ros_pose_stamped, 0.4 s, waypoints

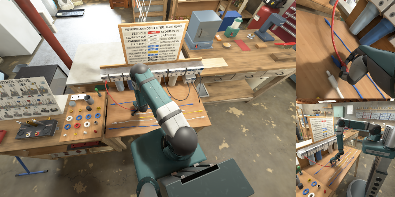R 502 106 8, 0 4 -100, 99 15 0, 2, tips 19 32 108, 19 54 109, 7 45 63. Base. Head -18 58. Camera 6 152 980, 50 -16 -85, -31 -95 0
pose: {position: {x: 0.5021, y: 0.1060, z: 0.0085}, orientation: {x: -0.652, y: -0.758, z: -0.012, w: 0.013}}
gripper: {position: 0.0024}
thumb: {thumb_x: 0.0188, thumb_y: 0.0322, thumb_z: 0.1079}
index: {index_x: 0.0186, index_y: 0.0543, index_z: 0.1091}
middle: {middle_x: 0.0065, middle_y: 0.0449, middle_z: 0.0627}
base: {forward: 0.0000, left: 0.0000, turn_left: 0.000}
head: {pan: -0.314, tilt: 1.017}

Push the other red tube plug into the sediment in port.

pose: {position: {x: 0.5052, y: 0.1184, z: 0.0650}, orientation: {x: -0.587, y: -0.809, z: 0.039, w: -0.003}}
gripper: {position: 0.0003}
thumb: {thumb_x: 0.0203, thumb_y: 0.0519, thumb_z: 0.0949}
index: {index_x: 0.0237, index_y: 0.0333, index_z: 0.0939}
middle: {middle_x: 0.0065, middle_y: 0.0447, middle_z: 0.0631}
base: {forward: 0.0002, left: 0.0000, turn_left: 0.000}
